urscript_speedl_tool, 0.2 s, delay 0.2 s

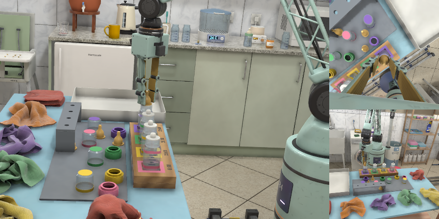R -27 511 1707, 0 100 0, 64 -1 77, 42. Base. Camera 683, 2 31 95, 100 -8 0

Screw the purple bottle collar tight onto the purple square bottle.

speedl(in_tool([0.009, -0.009, -0.131, 0.00, 0.00, -0.09]), a=5)
rq_move(194)
set_base([0.000, 0.000, 0.00])
